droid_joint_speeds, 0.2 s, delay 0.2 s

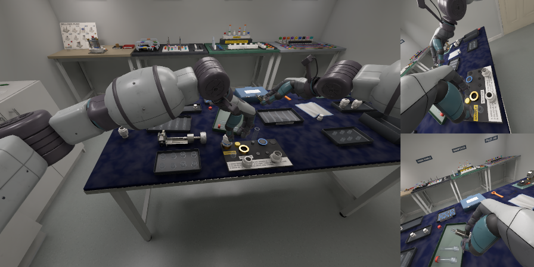R joints 145 66 -117 104 70 -30 95, 853 -299 182, 25 66 -71, 90 -42 -7, 11, tips 21 35 153, 23 78 155, 9 55 79. L joints 112 25 -74 107 69 -69 20, 684 -147 131, -1 1 -100, -49 87 1, 31, tips 22 -32 153, 30 -84 155, 6 -83 155. Torso joints 305. Base. Head -1 40. Camera 256 -2 504, 76 -2 -65, -2 -100 0

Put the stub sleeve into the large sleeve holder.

[-0.48, 0.02, 0.54, -0.32, 1.67, -0.03, -2.01, 1.00, 0.000, 0.000, 0.000, 0.000, 0.000, 0.000, 0.000, 0.000, 0.000, -0.05, 0.01, -0.02, 0.00, -0.06, 0.04, -0.01, 0.74, 0.000, 0.000, 0.000, 0.000, 0.000, 0.000, 0.000, 0.000, 0.000, 0.000, 0.000, 0.000, 0.00, 0.00, 0.00]
